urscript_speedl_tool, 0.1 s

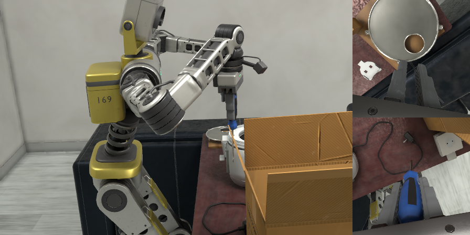R 119 453 1295, 0 100 0, -29 0 -96, 24. L 164 652 2043, -1 100 0, -54 0 84, 14. Base. Camera 817, -2 33 94, 100 7 0

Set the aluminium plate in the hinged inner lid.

speedl(in_tool([0.000, 0.000, 0.000, 0.00, 0.00, 0.00]), a=5) # right
rq_move(255) # right
speedl(in_tool([0.005, 0.020, 0.193, 0.00, 0.00, 0.00]), a=5) # left
rq_move(223) # left
set_base([0.000, 0.000, 0.00])
